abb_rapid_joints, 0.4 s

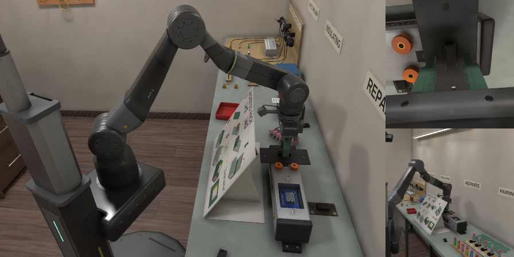R joints 53 47 68 0 65 -165, 361 -509 128, 0 0 -100, 92 38 0, 35. Torso joints 443. Base. Camera -488 -692 787, 70 45 -56, 51 -86 -6
MoveAbsJ [52.9,47.2,68.1,-0.3,64.7,-165.2], vmax, fine, tool0;
g_MoveTo 34.7;
Set_torso [443.1];
Set_base [0.0,0.0,0.0];

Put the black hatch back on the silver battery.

MoveAbsJ [52.9,48.3,68.9,-0.3,62.8,-165.4], vmax, fine, tool0;
Set_base [0.1,0.0,0.0];
